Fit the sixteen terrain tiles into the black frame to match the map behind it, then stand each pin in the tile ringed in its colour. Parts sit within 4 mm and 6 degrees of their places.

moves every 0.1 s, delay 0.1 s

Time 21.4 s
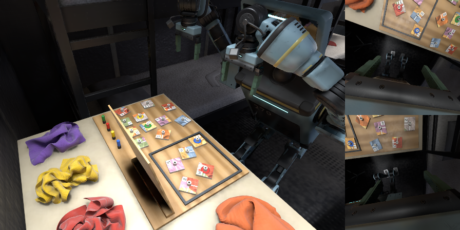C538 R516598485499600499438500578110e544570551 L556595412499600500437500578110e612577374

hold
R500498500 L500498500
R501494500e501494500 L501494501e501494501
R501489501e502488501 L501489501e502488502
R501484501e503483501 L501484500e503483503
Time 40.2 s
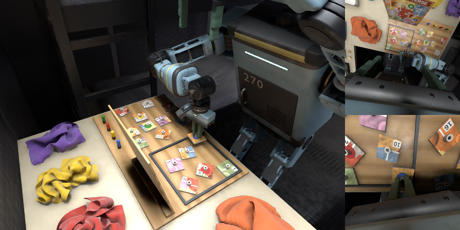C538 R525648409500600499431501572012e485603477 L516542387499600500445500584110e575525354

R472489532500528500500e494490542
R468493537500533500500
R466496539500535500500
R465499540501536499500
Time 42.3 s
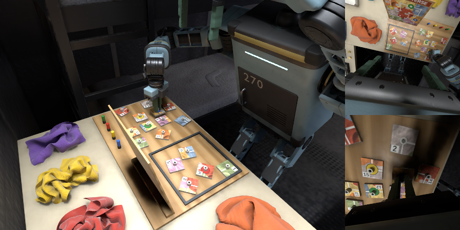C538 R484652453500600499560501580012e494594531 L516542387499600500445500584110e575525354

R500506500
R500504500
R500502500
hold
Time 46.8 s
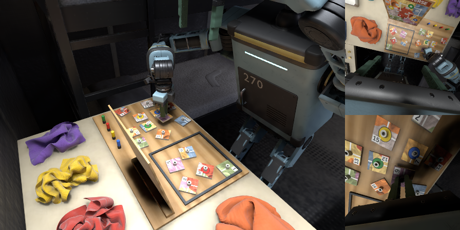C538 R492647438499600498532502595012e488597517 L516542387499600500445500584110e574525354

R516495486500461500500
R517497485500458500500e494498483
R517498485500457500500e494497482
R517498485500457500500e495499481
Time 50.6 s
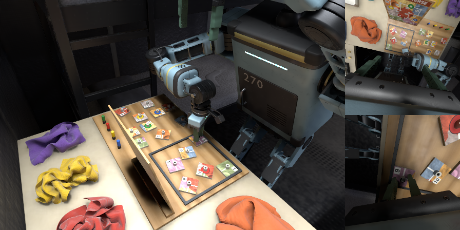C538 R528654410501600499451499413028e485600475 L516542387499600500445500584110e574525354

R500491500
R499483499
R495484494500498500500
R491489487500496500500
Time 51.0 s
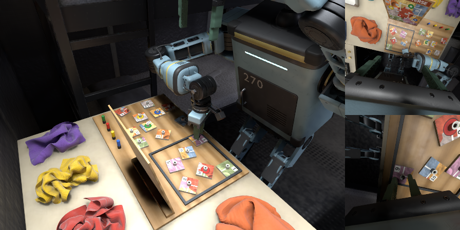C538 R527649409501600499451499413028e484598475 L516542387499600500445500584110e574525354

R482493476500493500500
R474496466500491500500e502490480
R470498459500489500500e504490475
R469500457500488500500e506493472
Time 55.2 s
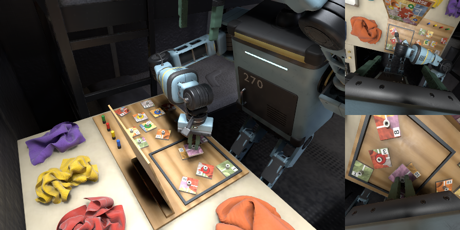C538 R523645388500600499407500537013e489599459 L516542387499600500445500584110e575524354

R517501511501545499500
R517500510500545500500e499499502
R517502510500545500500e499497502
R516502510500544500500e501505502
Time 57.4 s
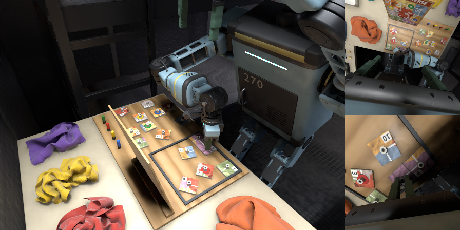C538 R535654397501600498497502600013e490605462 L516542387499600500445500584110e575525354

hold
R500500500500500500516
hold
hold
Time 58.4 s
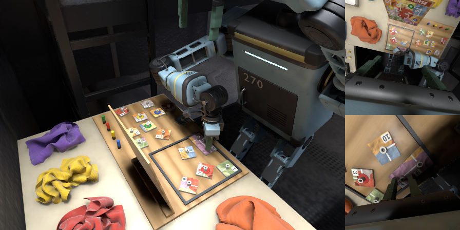C538 R535651398501600498497502600029e490605462 L515543387499600500445500584110e574525354

R492489516500491500500
R485493531500483500500
R477495545500476500500
R473497553500471500500e487486562
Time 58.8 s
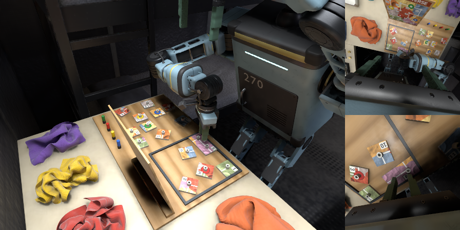C538 R528647411500600498472502596029e485600476 L516543387499600500445499584110e575525354

R472499556500469500500e493484568
R473502554500470500500e500486569
R476504549500473500500
R483504536501480500500
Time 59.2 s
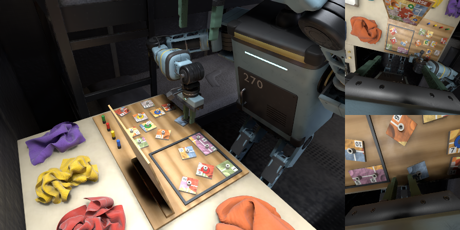C538 R518647431500600498437502578029e483595499 L516543388499600500445500584110e574525354

R489504522501488501500
R495506510501494501500
R498507502
hold
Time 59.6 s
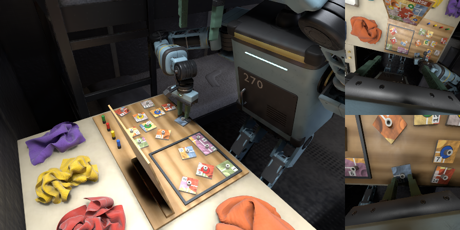C538 R513650440500600498425501566029e486593513 L516542387499600500445500584110e574525354

R500502500
R500501500
hold
hold
R500504500
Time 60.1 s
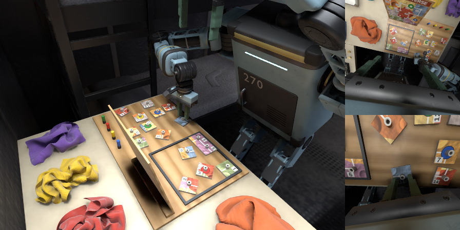C538 R513650440500600499425501566029e486594513 L516542387499600500445500584110e574525354

R500509500
R500509501500500499500
R500507501
R500504500
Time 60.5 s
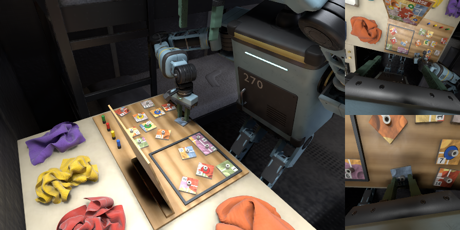C538 R513653440500600499425501566029e486595513 L516543387499600500445500584110e574525354

hold
hold
R500500500500500500478
hold
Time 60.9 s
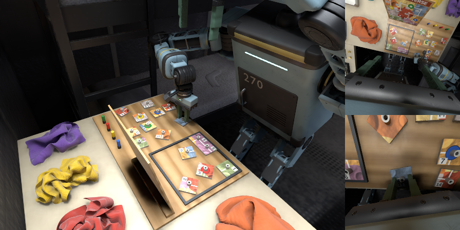C538 R513654440500600499425501566027e486596513 L516542387499600500445500584110e574525354

hold
hold
hold
hold
R500493500
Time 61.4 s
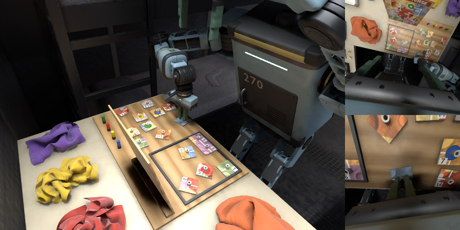C538 R513654440500600499425501566013e486596513 L516542387499600500445500584110e574525354

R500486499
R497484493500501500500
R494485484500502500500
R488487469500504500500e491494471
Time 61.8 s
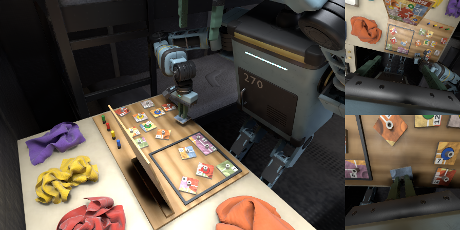C538 R512648436500600498426501568013e485593510 L516542388499600500445500584110e574525354

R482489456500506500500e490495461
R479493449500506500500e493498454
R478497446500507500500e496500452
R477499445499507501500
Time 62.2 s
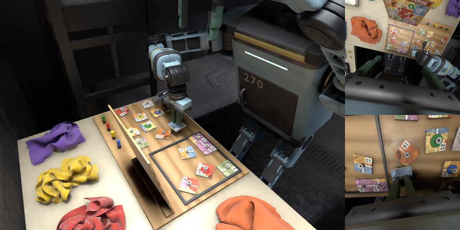C538 R503644415501600499433501574014e482592490 L516542387499600500445500584110e575524354

R478502446499507501500
R478504448499507500500
R480505452500506500500
R485508465500504501500
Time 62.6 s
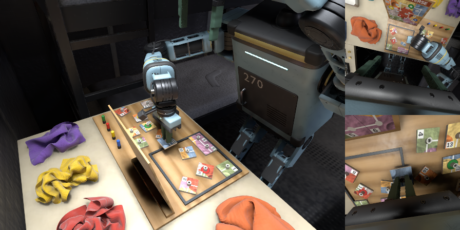C538 R495646392501600499441501581013e484593469 L515543387499600500445500584110e574525354

R491511479499503501500
R496512492
R499510498
R499506500
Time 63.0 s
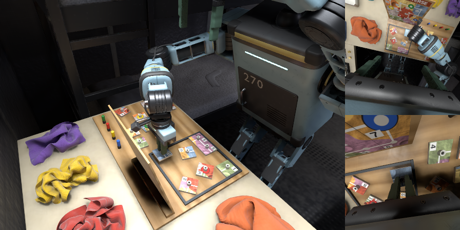C538 R492650386500600498443501582013e486595464 L516542388499600500445500584110e574525354

R500503500
hold
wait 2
R500501500
R500503500501499501500
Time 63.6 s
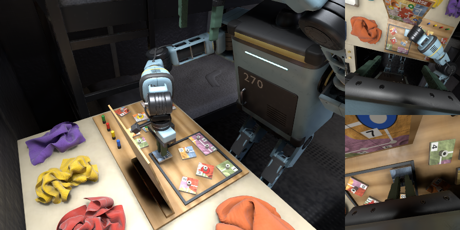C538 R492651386500600498443501582013e486595464 L516542387499600500445500584110e575525354

R500505500
R500505500
R498505501
R497505501
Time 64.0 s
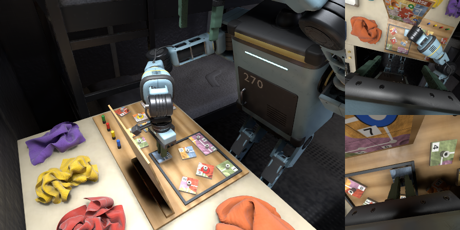C538 R492653386499600499442500582013e487596464 L516543387499600500445500584110e575525354

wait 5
R499501501
hold
hold
R499501501500500500515
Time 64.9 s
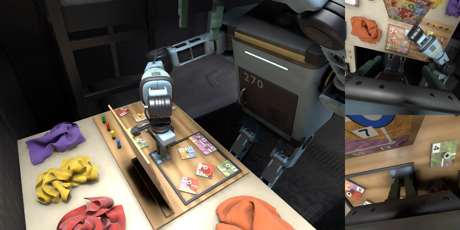C538 R492654386499600499443500582013e487597464 L516542387499600500445500584110e575525354

Re498497501
hold
R500499500
hold
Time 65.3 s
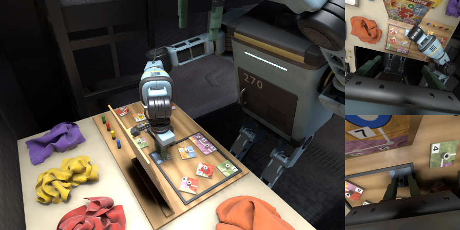C538 R491654386499600499443500582028e486596465 L515543387499600500445500584110e574525354

hold
hold
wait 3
R501500499
hold
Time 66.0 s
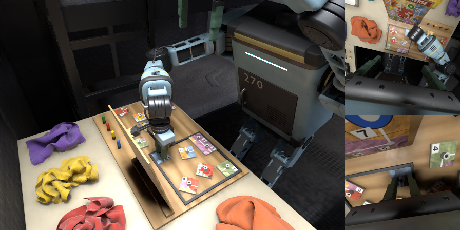C538 R491654386499600499443500582028e486596464 L516542387499600500445500584110e574525354

R500500500
hold
R500499500
R500491500
R499484501500499500500
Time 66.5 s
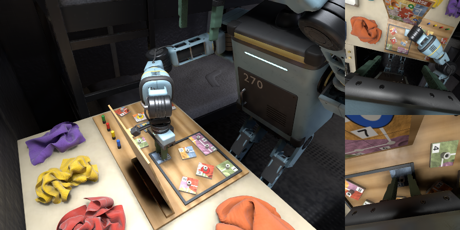C538 R492652386499600499443501582028e486595464 L515543387499600500445500584110e574525354

R497485505500494500500
R495489512500487500500
R491492524500475500500
R487495535500464500500
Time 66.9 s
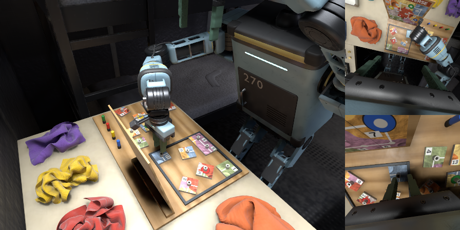C538 R489647392499600499426500567028e484592470 L516542387499600500445500584110e574525354

R484498541500458499500e493492541
R484499544500455499500e495491543
R484500544500454500500e498493544
R484502544500454500500e500495543
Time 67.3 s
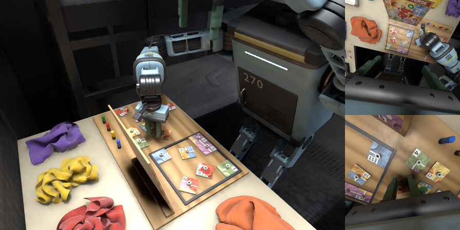C538 R482647411500600499400500507028e481589489 L516543387499600500445500584110e574525354

R484502542500456500500e502495541
R486503538500460500500e504496536
R490502527500471500500
R494503517500482500500
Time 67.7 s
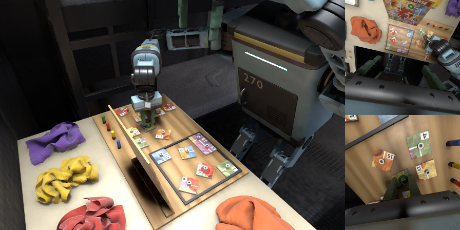C538 R475648427500600498412499452028e483588505 L516542388499600500445500584110e575525354

R497506508500491500500
R498507502
R499505499
R500502499
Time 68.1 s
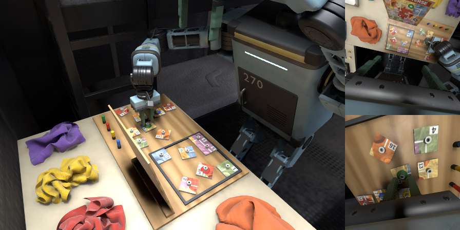C538 R474650429500600498417499445028e483588507 L515543387499600500445500584110e574525354

hold
hold
R500505500
R500509500501500501500
R500509500
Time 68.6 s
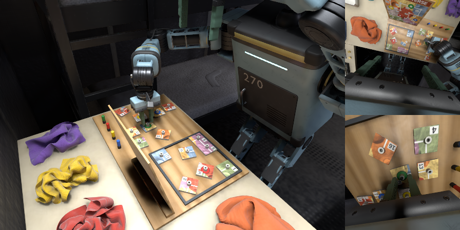C538 R474652429500600499417499445028e483589506 L516542387499600500445500584110e574525354

R500507500
hold
hold
R500500500500500500479
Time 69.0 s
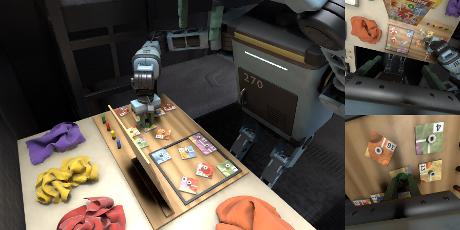C538 R474654429499600499417499445028e483590506 L516542387499600500445500584110e574525354

hold
hold
hold
hold
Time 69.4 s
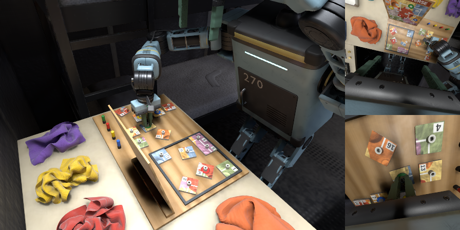C538 R474654429499600499417499445013e483590506 L516542387499600500445500584110e574525354

hold
R500493500
R501487499500501500500
R503484494500505500500
R506485487500511500500
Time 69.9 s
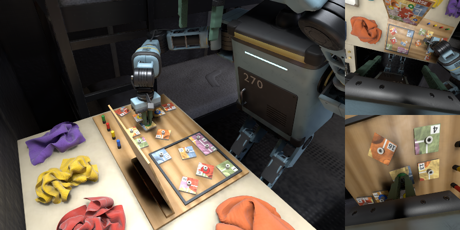C538 R475650428499600499416499446013e483589506 L516542387499600500445500584110e574525354

R511487474500522500500
R516489463500531500500e495498465
R518492457500536500500e496499458
R519496455500539500500e499502455
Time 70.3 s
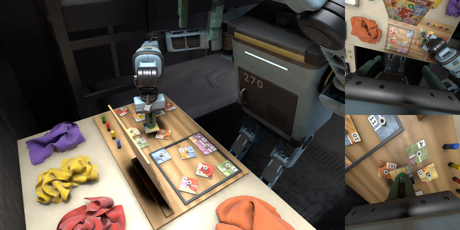C538 R482644413499600499401499488013e481588491 L516542387499600500445500584110e574525354

R521499454500540500500e502505453
R521499453500540500500e505504453
R520502454500541500500e508505454
R520503454500540500500e511506455
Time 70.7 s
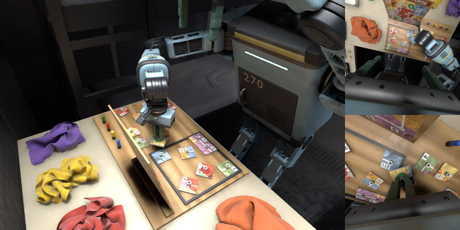C538 R491644393500600500412500548013e484590470 L516542387499600500445500584110e574525354

R519504456499538500500e513506457
R518505460499535500500e514505462
R513507471500526500500
R507510483500516501500
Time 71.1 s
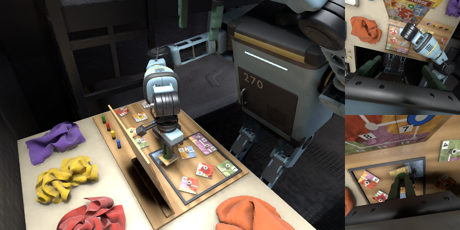C538 R499647376500600500446500584013e490592453 L516542387499600500445500584110e574525354

R503511493
R501510499499502500500
R500506500
hold
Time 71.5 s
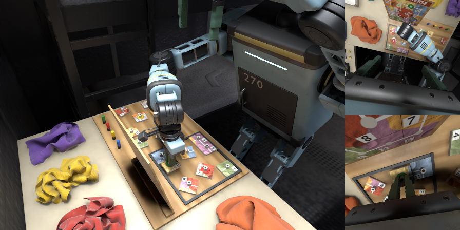C538 R500651374500600499452501588013e491595452 L515542388499600500445500584110e574525354

R500500500
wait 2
R500502501
R500503501501499500500
R500504500
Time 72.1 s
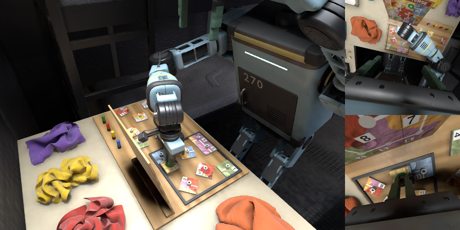C538 R500651374500600499452501588013e491595452 L516542387499600500445500584110e574525354

R500505500
R499506500
R497505501
hold
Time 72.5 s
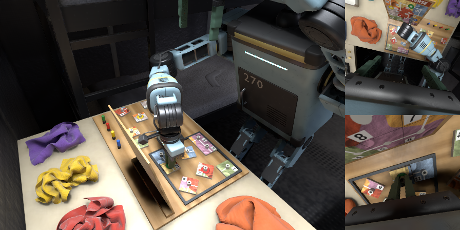C538 R500653374500600500451500587013e491596452 L516543387499600500445500584110e574525354

hold
R499501500500500500515
hold
hold
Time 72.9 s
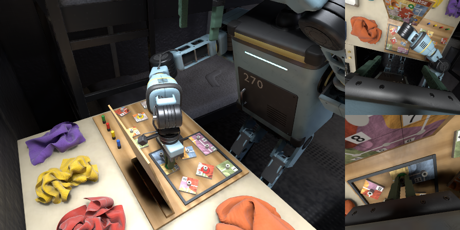C538 R499654374500600499451500587018e491596452 L516542387499600500445500584110e574525354

hold
hold
hold
R500491500
R501483501500501500500
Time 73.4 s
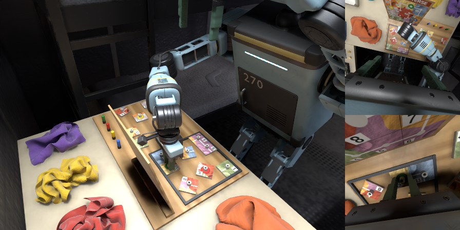C538 R499653374500600500451500587028e491596452 L515543387499600500445500584110e574525354

R504484504500503500500
R509490509500507500500
R517493517500514500500
R525497524500519500500
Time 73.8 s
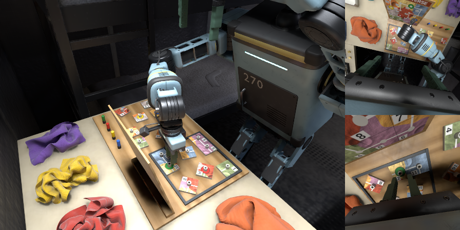C538 R503647379500600499462501593028e489594456 L516543387499600500445500584110e574525354

R529500528500521501500e493505520
R528502527500521500500e495505518
R520503520500516500500
R512503512500509500500
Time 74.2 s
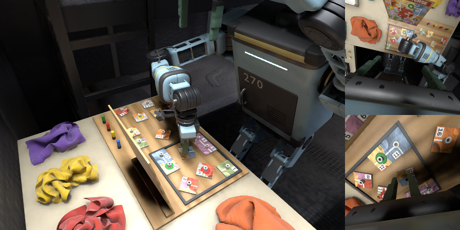C538 R514647389499600498488501599028e487596462 L516542388499600500445500584110e574525354

R506506505501504500500
R502507501
R501505500500500499500
R500502500
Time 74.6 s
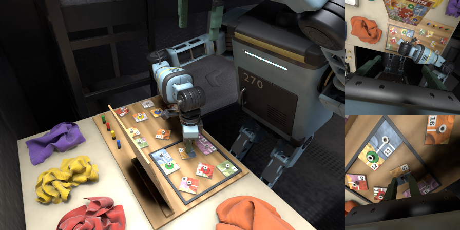C538 R516650391499600499494501600028e487598464 L515543387499600500445500584110e574525354

hold
hold
R500504500
R500509500
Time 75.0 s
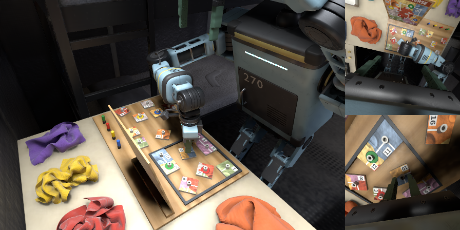C538 R516651391500600499494501600028e487599464 L516542387499600500445500584110e574525354

R500510500
R500507500
R500504500
hold
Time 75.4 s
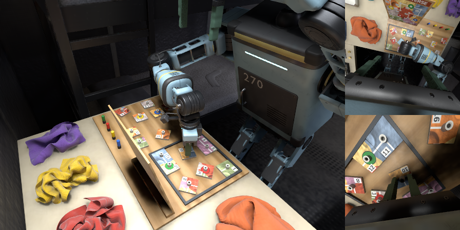C538 R516654391500600499494501600028e488601465 L516542387499600500445500584110e574525354

hold
R500499500500500500479
hold
hold
hold
